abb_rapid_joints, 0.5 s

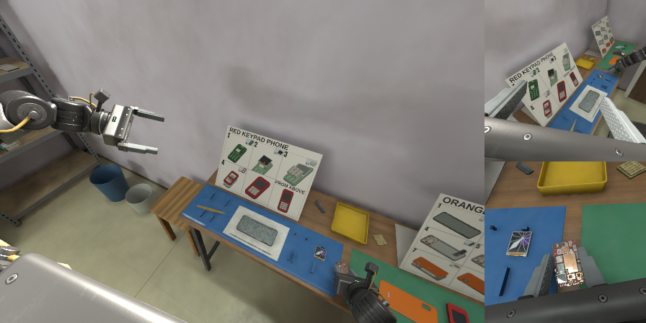R joints 24 43 -86 105 31 -53 -123, 457 -237 16, 70 6 -71, 9 -100 0, 38. L joints 20 83 -14 103 -43 40 -134, 497 415 424, 43 -82 -38, -90 -35 -26, 110. Torso joints 838. Camera 127 27 775, 68 23 -70, 32 -95 0
T_ROB_R: MoveAbsJ [23.8,43.4,-86.2,105.5,30.7,-53.3,-123.2], vmax, fine, tool0;
T_ROB_R: g_MoveTo 37.9;
T_ROB_L: MoveAbsJ [20.1,82.5,-13.7,102.7,-42.9,39.9,-134.5], vmax, fine, tool0;
T_ROB_L: g_MoveTo 110.0;
Set_torso [838.2];

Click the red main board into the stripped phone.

T_ROB_R: MoveAbsJ [25.2,45.9,-85.2,113.0,30.7,-58.6,-125.0], vmax, fine, tool0;
T_ROB_R: g_MoveTo 35.0;
T_ROB_L: MoveAbsJ [20.2,82.5,-13.8,102.7,-43.0,39.9,-134.5], vmax, fine, tool0;
